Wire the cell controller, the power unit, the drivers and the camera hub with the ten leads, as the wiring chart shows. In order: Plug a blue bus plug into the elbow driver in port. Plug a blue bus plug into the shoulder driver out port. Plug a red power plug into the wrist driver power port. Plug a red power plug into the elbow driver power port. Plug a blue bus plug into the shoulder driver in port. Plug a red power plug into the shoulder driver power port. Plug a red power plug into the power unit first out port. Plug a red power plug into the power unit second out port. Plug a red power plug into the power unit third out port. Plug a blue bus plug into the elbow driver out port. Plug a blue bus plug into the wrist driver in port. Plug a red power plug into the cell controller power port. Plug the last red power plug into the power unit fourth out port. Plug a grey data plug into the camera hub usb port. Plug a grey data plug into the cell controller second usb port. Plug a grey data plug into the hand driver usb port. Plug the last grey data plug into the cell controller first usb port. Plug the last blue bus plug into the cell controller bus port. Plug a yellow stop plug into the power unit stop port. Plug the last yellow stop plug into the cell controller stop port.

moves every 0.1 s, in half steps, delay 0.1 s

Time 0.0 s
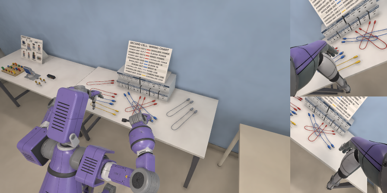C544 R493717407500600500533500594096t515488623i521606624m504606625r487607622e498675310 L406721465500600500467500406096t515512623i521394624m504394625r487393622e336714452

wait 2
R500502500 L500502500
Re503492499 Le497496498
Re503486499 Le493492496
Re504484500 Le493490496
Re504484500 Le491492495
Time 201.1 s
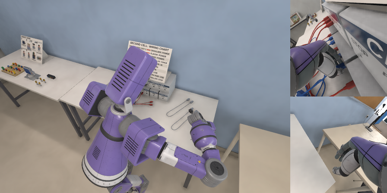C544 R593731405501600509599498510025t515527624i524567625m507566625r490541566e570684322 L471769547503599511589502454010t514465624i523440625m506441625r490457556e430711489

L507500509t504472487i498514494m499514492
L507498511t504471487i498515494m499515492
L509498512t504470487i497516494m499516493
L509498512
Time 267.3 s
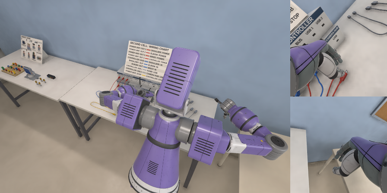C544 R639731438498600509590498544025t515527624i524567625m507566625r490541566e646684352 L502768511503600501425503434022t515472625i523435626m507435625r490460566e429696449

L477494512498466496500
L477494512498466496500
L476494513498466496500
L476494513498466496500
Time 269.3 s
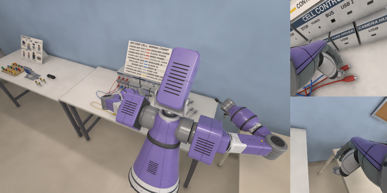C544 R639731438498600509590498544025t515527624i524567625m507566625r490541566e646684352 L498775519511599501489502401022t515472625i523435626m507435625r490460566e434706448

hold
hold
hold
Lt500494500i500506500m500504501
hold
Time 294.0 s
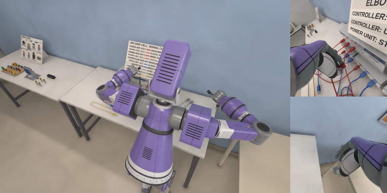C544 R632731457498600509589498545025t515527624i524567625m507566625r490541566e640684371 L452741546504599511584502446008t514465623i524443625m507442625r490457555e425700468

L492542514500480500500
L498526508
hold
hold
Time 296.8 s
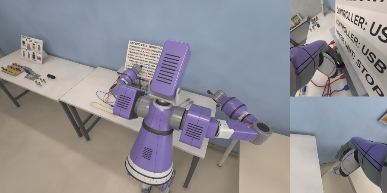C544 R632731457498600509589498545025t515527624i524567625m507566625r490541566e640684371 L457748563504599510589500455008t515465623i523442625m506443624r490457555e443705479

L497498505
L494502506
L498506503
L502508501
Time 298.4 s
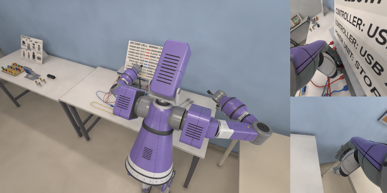C544 R632731457498600509589498545025t515527624i524567625m507566625r490541566e640684371 L457748563504599509590500456007t514465624i524443625m508443624r490457555e445705479

L516500512m497516491
L518500509
L518500506
L518500506
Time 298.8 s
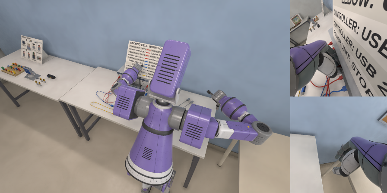C544 R632731457498600509589498545025t515527624i524567625m507566625r490541566e640684371 L458748564504599509590501456007t514464624i523442626m507443624r490457555e446705480

L520500505
hold
hold
hold
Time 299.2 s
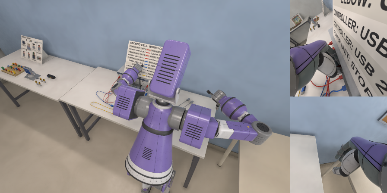C544 R632731457498600509589498545025t515527624i524567625m507566625r490541566e640684371 L458748564504599510590501456007t514464623i523442626m507442625r490457555e446705480

L508500502
L499500502t506472487i498518492
L496500500
L497500498
Li496516493
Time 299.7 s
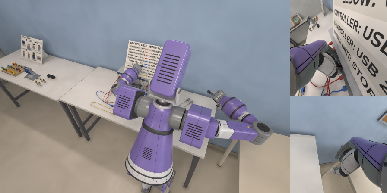C544 R632731457498600509589498545025t515527624i524567625m507566625r490541566e640684371 L457748564504599510589500455007t515465624i525443625m508443624r490457555e445705479

hold
hold
hold
hold
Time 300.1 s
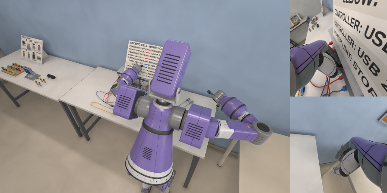C544 R632731457498600509589498545025t515527624i524567625m507566625r490541566e640684371 L457748564505599510589500455007t515465624i523442625m508443624r490457555e445705479

L497500498
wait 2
Lt502484495i499508497m498509496
Lt499500500i500501500m500501500
Lt500501500i500499500m500499500
Lt500501500i500498500m501498500
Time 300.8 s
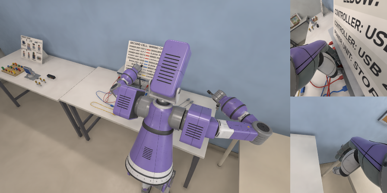C544 R632731457498600509589498545025t515527624i524567625m507566625r490541566e640684371 L457748564505599510589500455010t515467624i524442626m508442625r490457555e444705479

Lt500501499i500498499m500497499
L498500499t500501499i500497500m500497500
Lt499507499i500492500m500492500r500502504
Lt499508500m499493501r500501505
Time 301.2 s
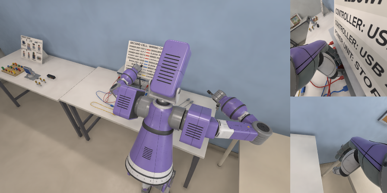C544 R632731457498600509589498545025t515527624i524567625m507566625r490541566e640684371 L457748564505599510589500455017t516470624i523438625m508438624r490457556e444705479

Lt499506501r500501506
Lt500501501m499495501r500501506
L498492492i500499500r500501505e488492497
L493476480500502500500m499495501r500501504
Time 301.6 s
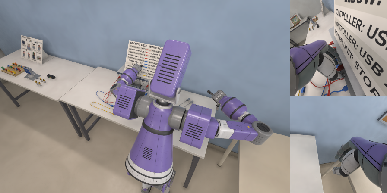C544 R632731457498600509589498545025t515527624i524567625m507566625r490541566e640684371 L457747563505599510589500455027t515475625i523433625m507433625r490459564e443704479

L494460459500510500500m499498501
L501446436500520500500m500501500
L518446420500526500500
L536458412499530502500
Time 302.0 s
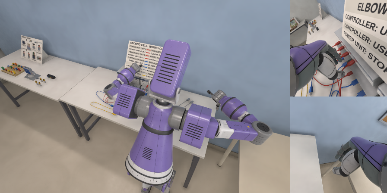C544 R632731457498600509589498545025t515527624i524567625m507566625r490541566e640684371 L457737551505599511583501445027t515474625i523432625m506432625r490460566e430701472

L554478413497530501500
L565494418497532501500e471488478
L568506424498532499500
L570516430498534499500
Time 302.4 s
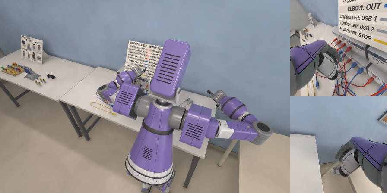C544 R632731457498600509589498545025t515527624i524567625m507566625r490541566e640683371 L470735533507599509568502427027t515474625i523432625m506432625r490460566e423699467

L557522448498532499500
L537518469500526500500
L519514483500518500500
hold
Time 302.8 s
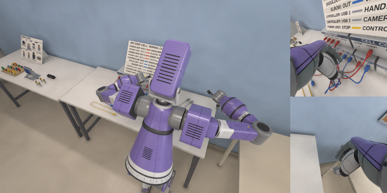C544 R632731457498600509589498545025t515527624i524567625m507566625r490541566e640683371 L479739525508599508553503416027t515474625i523432625m506432625r490460566e422700465

L503502499
hold
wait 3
L501500503
L502500504
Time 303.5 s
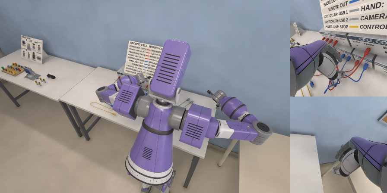C544 R632731457498600509589498545025t515527624i524567625m507566625r490541566e640683371 L479739526508599508553502415027t515474625i523432625m506432625r490460566e422700465

hold
L500500500
hold
B500499499
B498496492
B495489479
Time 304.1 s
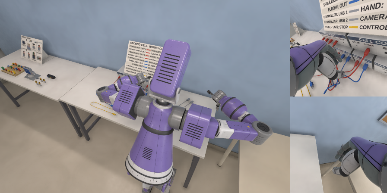C544 R633731457498600509590498544025t515527624i524567625m507566625r490541566e640683370 L480739526508599508553502415027t515474625i523432625m506432625r490460566e423700465

B492481464
B490475453
B488471444
B486468438
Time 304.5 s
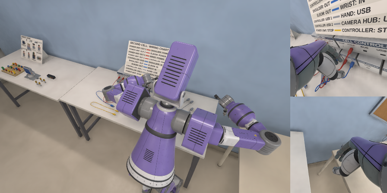C544 R646731436499600509594498534025t515527624i524567625m507566625r490541566e644683345 L502739522509599507543502410027t515474625i523432625m506432625r490460566e442700468

B486469438
B487471442
B489474450
B492479460
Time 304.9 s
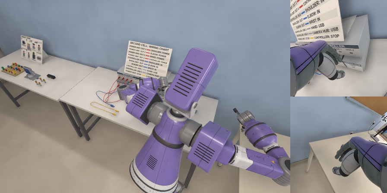C544 R663731400500600510599498517025t515527624i524567625m507566625r490541566e644683313 L536739510510599505526502403027t515474625i523432625m506432625r490460566e466700469

B495488475
B498495489
hold
hold
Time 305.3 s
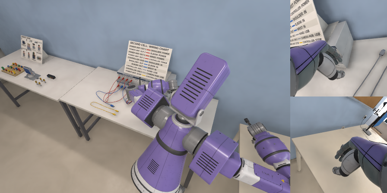C544 R667731387501600510599498510025t515527624i524567625m507566625r490541566e644683304 L548739505510599504520502402027t515474625i523432625m506432625r490460566e473700468

hold
hold
hold
hold
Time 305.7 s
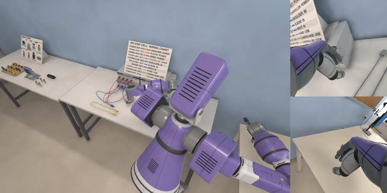C544 R667731388501600509599498511025t515527624i524567625m507566625r490541566e644683304 L547739505510599504520502402027t515474625i523432625m506432625r490460566e473700468

hold
L516508507500490500500
L536516514500480500500
L558526520500476500500
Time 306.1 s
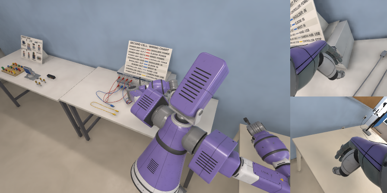C544 R667731388501600509599498511025t515527624i524567625m507566625r490541566e644683304 L551740507510599505527502404027t515474625i523432625m506432625r490460566e479705469

L569534525500476500500
L577538527500478500500
L577540527502480501500
L577544527502480501500
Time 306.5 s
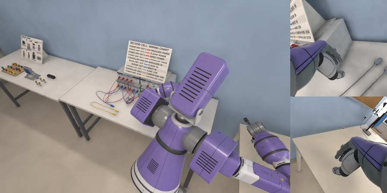C544 R667731388501600509599498511025t515527624i524567625m507566625r490541566e644683304 L566748513509599506542502409027t515474625i523432625m506432625r490460566e500713469

L574546528501478498500
L571552526501478498500e596504487
L563554523503478499500
L544548517503480499500
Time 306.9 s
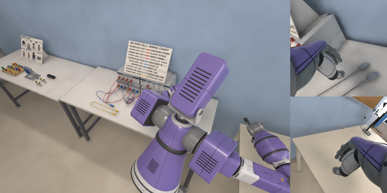C544 R667731388501600509599498511025t515527624i524567625m507566625r490541566e644683304 L581759518507599507556502417027t515474625i523432625m506432625r490460566e521715466

L527542509501484498500
L510524506
L503508502
hold
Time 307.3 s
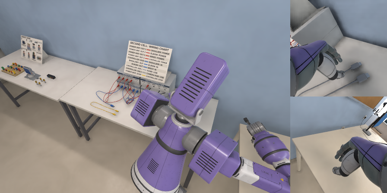C544 R667731388501600509599498511025t515527624i524567625m507566625r490541566e644683304 L585764520507599508562502422027t515474625i523432625m506432625r490460566e528715464

hold
L520514517
L539530532502500501500
L540550531
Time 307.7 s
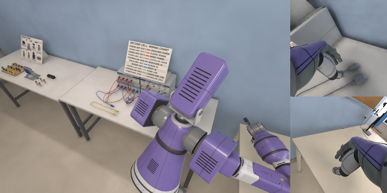C544 R667731388501600509599498511025t515527624i524567625m507566625r490541566e644683304 L589768523507599508562502422027t515474625i523432625m506432625r490460566e535713462

L527560521
L513542510
hold
hold
